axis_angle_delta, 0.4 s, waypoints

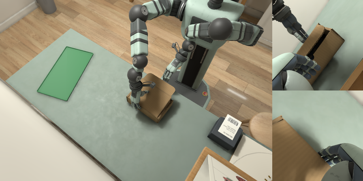R 571 -95 930, -45 23 -86, 88 0 -47, 81, tips 13 -11 103, 18 89 104, 3 89 105, -10 90 102. L 356 -56 930, 13 -3 -99, -97 19 -14, 60, tips 12 -3 105, 18 -76 105, 3 -76 105, -10 -76 102. Base. Camera 967 147 1878, -39 -28 -88, -55 84 -3

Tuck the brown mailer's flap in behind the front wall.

right position: 0.0 -0.2 0.1; rotation: 0.12 0.62 -0.77 2.3; thumb: 0.0 0.0 0.0; index: 0.0 0.0 0.0; middle: 0.0 -0.1 0.0; ring: 0.0 0.0 0.0
left position: 2.4 0.3 0.6; rotation: -0.05 -0.13 -0.99 1.8; thumb: 0.0 0.0 0.0; index: 0.0 0.0 0.0; middle: 0.0 0.0 0.0; ring: 0.0 0.0 0.0
base: 0.0 0.0 0.0
